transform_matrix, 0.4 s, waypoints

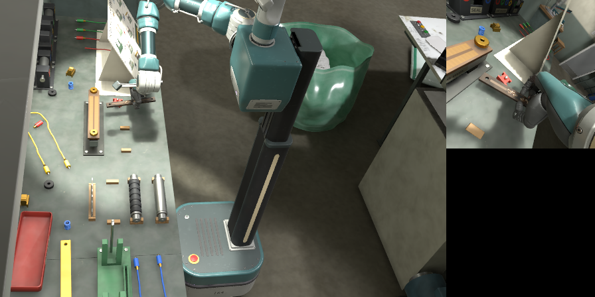R 397 -193 48, 0 -1 -100, 13 -99 1, 7, tips 18 31 107, 18 62 108, 7 44 66, -10 41 59, -21 40 53. Base. Camera 574 1259 1389, -25 -65 -72, -97 18 18
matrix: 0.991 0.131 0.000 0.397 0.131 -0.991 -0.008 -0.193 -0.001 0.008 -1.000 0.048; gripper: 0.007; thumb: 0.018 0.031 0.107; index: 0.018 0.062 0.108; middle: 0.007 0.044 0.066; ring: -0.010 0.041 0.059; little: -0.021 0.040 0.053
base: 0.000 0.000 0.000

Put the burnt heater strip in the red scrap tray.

matrix: 0.970 0.225 0.086 0.421 0.232 -0.970 -0.070 -0.190 0.068 0.088 -0.994 0.133; gripper: 0.000; thumb: 0.018 0.033 0.105; index: 0.019 0.057 0.106; middle: 0.007 0.045 0.064; ring: -0.011 0.042 0.058
